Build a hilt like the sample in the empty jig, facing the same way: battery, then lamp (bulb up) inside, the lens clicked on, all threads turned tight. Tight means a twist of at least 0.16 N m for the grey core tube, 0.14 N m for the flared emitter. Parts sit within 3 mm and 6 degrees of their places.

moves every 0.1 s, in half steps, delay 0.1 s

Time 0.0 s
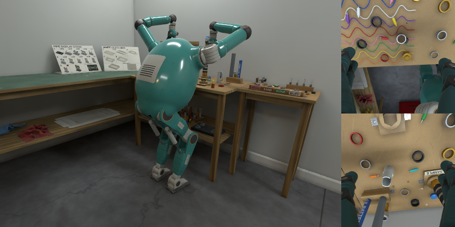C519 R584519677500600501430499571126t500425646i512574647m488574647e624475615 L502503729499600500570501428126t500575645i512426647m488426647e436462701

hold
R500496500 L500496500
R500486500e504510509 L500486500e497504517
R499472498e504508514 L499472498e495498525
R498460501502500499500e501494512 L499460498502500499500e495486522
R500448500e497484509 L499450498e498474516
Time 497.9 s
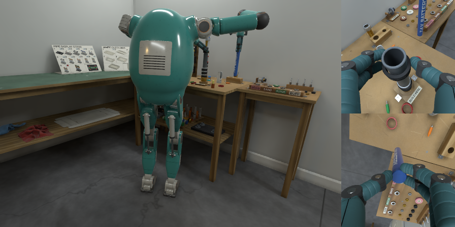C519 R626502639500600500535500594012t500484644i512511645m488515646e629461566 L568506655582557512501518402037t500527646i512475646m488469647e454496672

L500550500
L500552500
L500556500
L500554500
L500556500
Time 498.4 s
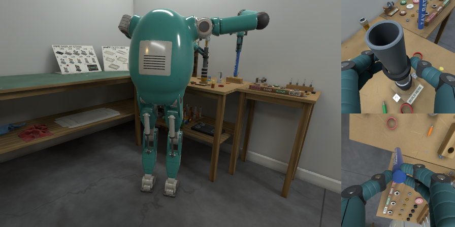C519 R626502639500600500535500594012t500484644i512511645m488515646e629461566 L568518655582557512501518402038t500527646i512475646m488469647e452503670

L500554500
L500546500
L500536500
L500528500
L500520500t500498500m500503500
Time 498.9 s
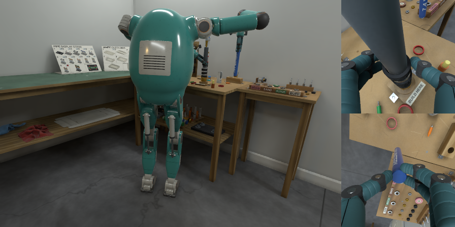C519 R626502639500600500535500594012t500484644i512511645m488515646e629462566 L568531655582557512501518402038t500527646i512475646m488469647e450510667

Lt500499500m500501500
Lt500501500i500499500m500499500
L500500500t500502500i500497500m500498500
Lt500503500i500496500m500496500
Lt500504500i500495500m500495500
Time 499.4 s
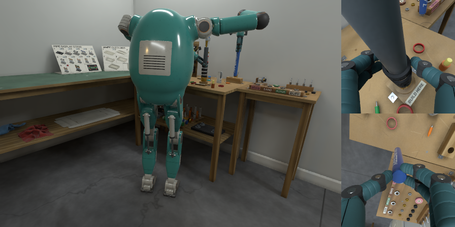C519 R626502639500600500535500594012t500484644i512511645m488515646e629462566 L568533655582557512501518402040t500528646i512474646m488468647e450512666

Lt500507500i500493500
Lm500499500
Lm500501500
hold
L496500501500502500500
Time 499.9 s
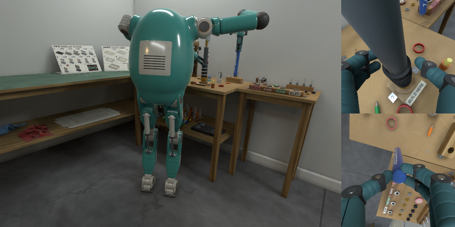C519 R626502639500600500535500594012t500484644i512511645m488515646e629461566 L568533655582557512501518402053t500535646i512466646m488464647e450512666

L486496503500508500500
L473492507500516500500
L454486510500526500500
L442484512501534502500
L444484511500534500500
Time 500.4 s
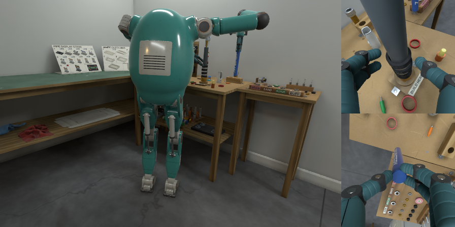C519 R626502639500600500535500594012t500484644i512511645m488515646e629462566 L561531656582557500487518403053t500536646i512466646m488465647e443507670

L455486511500528500500e451452522
L470502506500518500500e470478510
L483522500500510500500
L486556493497510499500
L483584490497516499500
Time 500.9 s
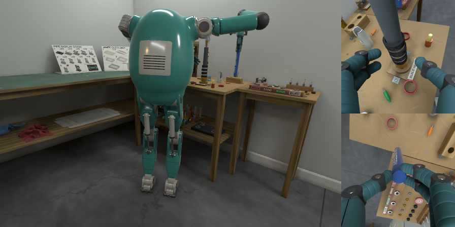C519 R626502639500600500535500594012t500484644i512511645m488515646e629462566 L552532657581556485469519407053t500536646i512466646m488465647e431497675

L483600490499518498500
L484600491499518498500
L488582492499514498500
L494556496501508497500
L499528496
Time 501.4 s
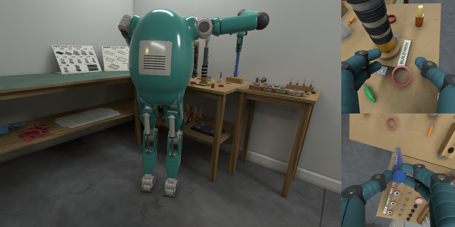C519 R626502639500600500535500594012t500484644i512511645m488515646e629462566 L548556655579554473457518411053t500536646i512466646m488465647e429507671

hold
L500500500
hold
L500502500
L498512501500502500500
L499522503
L499528503498502501500
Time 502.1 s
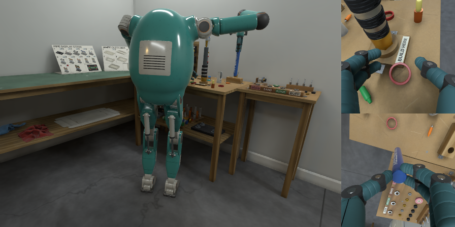C519 R626502639500600500535500594012t500484644i512511645m488515646e629462566 L548559654579554472456519412053t500536646i512466646m488465647e430510669

L498528501500502500500
L498526501500502500500
L500522500
L501518502
L500512500
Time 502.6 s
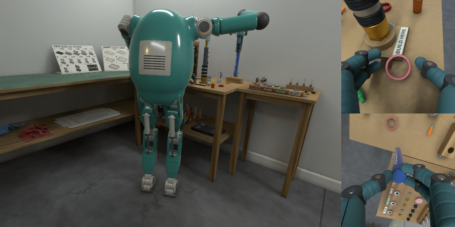C519 R626502639500600500535500594012t500484644i512511645m488515646e629462566 L548566655579554471455518413053t500536646i512466646m488465647e430515666

L500506500
hold
hold
L502500499
Lt500495500i500504501m500505500
L503500501t500489500i500511501m500512500
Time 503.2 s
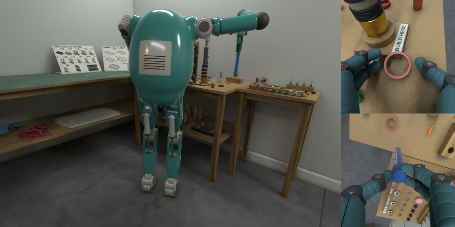C519 R626502639500600500535500594012t500484644i512511645m488515646e629462566 L548568655579554471455518413053t500536646i512466646m488465647e431516666

Lt500496499i500503500m500503499
Lt500492498i500506499m500506499
Lt500492498i500505498m500506498
hold
L500496500t500495499m500507499
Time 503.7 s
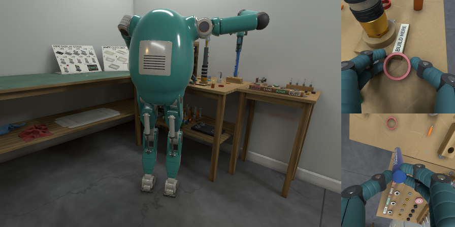C519 R626502639500600500535500594012t500484644i512511645m488515646e629462566 L548568655579554471455518413037t500527645i512474646m488471647e431516666

L498488501t500495499i500502500m500508499
L498478501
L496470501
L494466502
L493466503
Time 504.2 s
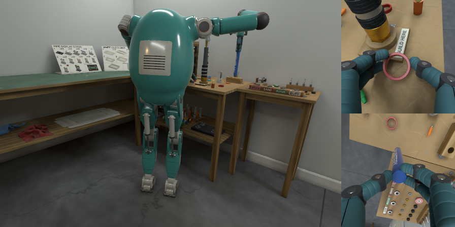C519 R626502639500600500535500594012t500484644i512511645m488515646e629462566 L548564655579554471455518413034t500526645i512478645m488471647e430514667

L494470500
L496482501
L500494500
hold
hold
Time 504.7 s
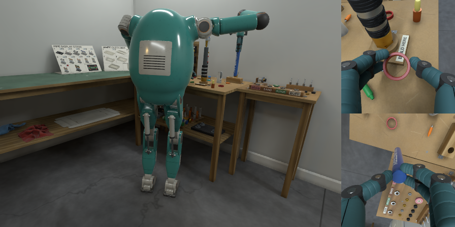C519 R626502639500600500535500594012t500484644i512511645m488515646e629462566 L547558655579554471455518413034t500526645i512478645m488471647e428510669

L494498524500498500500
L488496550500494500500
L481496572500490500500
L479496582500486500500
L478494586500482500500
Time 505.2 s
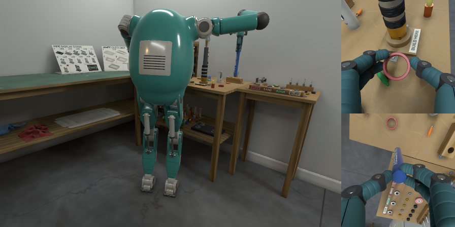C519 R626502639500600500535500594012t500484644i512511645m488515646e629462566 L544557667580554475459518410034t500526645i512478645m488471647e426510669

L479494588500480500500
L479498588500482500500
L480504584500484500500
L485516560500488500500
L492526533
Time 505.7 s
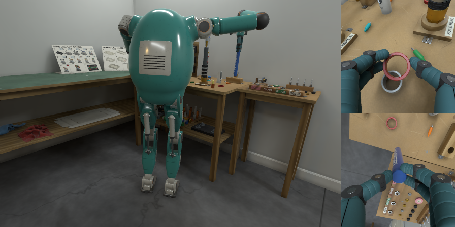C519 R626502639500600500535500594012t500484644i512511645m488515646e629462566 L538557690583554488474518405034t500526645i512478645m488471647e423509669

L497522514500498500500
hold
hold
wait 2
L497504499
L494508500
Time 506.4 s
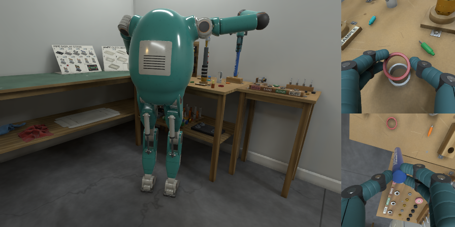C519 R626502639500600500535500594012t500484644i512511645m488515646e629462566 L538560693583554489476518405034t500526645i512478645m488471647e424512668

L494510500
L494508500
L496508500
L498508501
L500508500
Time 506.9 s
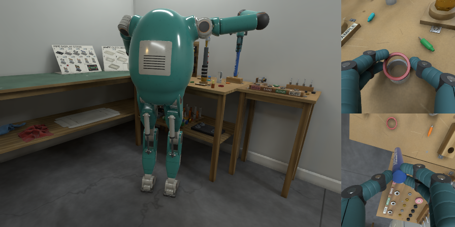C519 R626502639500600500535500594012t500484644i512511645m488515646e629462566 L536562693583554489476518405034t500526645i512478645m488471647e423513667

L500508500
L500508500
L500508500
L500506500
hold
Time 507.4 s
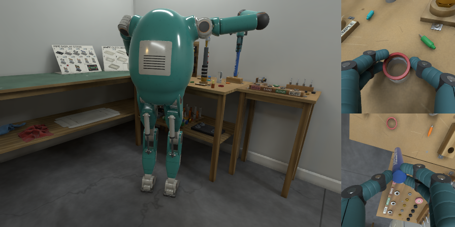C519 R626502639500600500535500594012t500484644i512511645m488515646e629462566 L536564693583554489476518405034t500526645i512478645m488471647e424514667

hold
L500484500
L500466500
L500450500i500501500m500509498
L500440500e487458520
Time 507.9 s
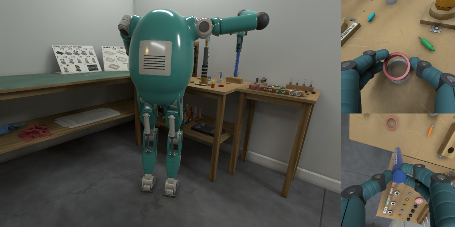C519 R626502639500600500535500594012t500484644i512511645m488515646e629462566 L536561693583554489476518405034t500526645i512478645m488471647e423513668

L500426500e486448523
L501416497e486444523
L503412497500500500500
L505412496500498500500
L508412493
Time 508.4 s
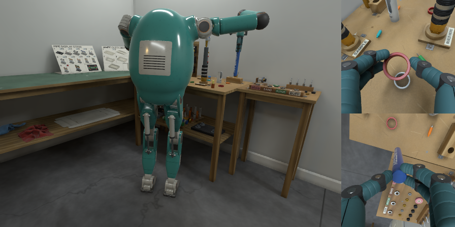C519 R626502639500600500535500594012t500484644i512511645m488515646e629462566 L537541692583554489476518405034t500526645i512479645m488471647e419499673

L509414490
L512414487
L514416481
L520418475500498500500
L528424467e517438510
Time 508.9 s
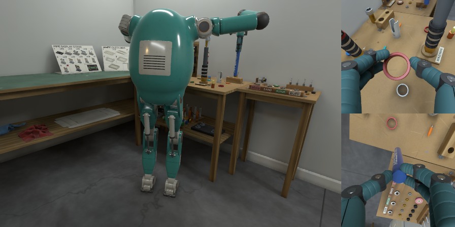C519 R626502639500600500535500594012t500484644i512511645m488515646e629462566 L539518689583554490477518405034t500526645i512479645m488471647e419485677

L537436457
L545444450
L549450444
L549452444502498499500
L548452442
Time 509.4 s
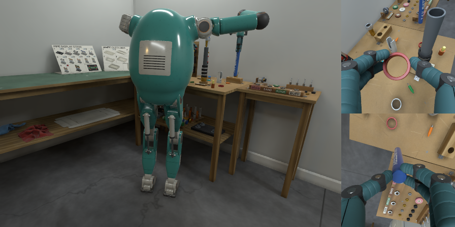C519 R626502639500600500535500594012t500484644i512511645m488515646e629461566 L549501678583555491477518404034t500526645i512479645m488471647e427470679

L548450442499498498500
L548454442
L549460444
L546478447
L540500454500498500500
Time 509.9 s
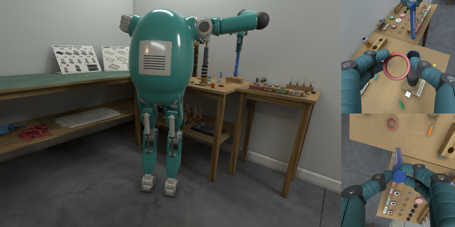C519 R626502639500600500535500594012t500484644i512511645m488515646e629461566 L562489662584554492479518404034t500526645i512479645m488471647e441460679

L525524471
L510536487
Rm500471485 L501528497
hold
hold
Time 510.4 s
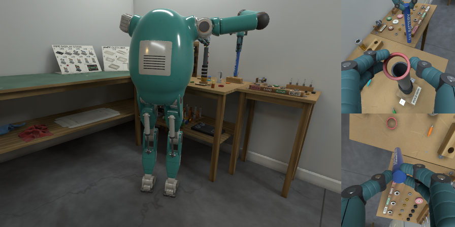C519 R626502639500600500535500594012t500484644i512511646m488515646e629462566 L568494656584554492479518404034t500526645i512479645m488471647e448462678

hold
L502500499502500506500
L502500499503500514500e517466493
L503500497506500521500
L503502497507500527500
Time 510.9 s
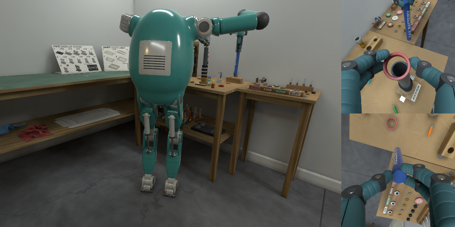C519 R626502639500600500535500594012t500484644i512511646m488515646e629462566 L569494655580560493478518404034t500526645i512479645m488471647e449459677

L503502497506500526500
L503502497504500520500
L501506497503500514500
L499510498
L500508500
